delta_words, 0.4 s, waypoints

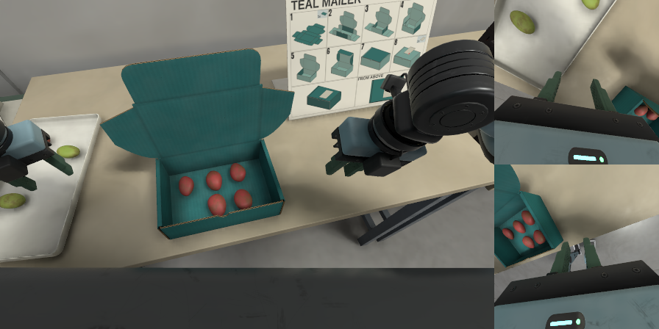R 170 362 225, -18 97 15, 98 18 1, 26. L -387 397 228, -4 99 11, 86 -2 50, 56. Base. Camera 1301, 0 84 54, 100 0 0

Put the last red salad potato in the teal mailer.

L left 50 down 4 away 48 tipnear 1 ccw 25 tipright 2 B500500500
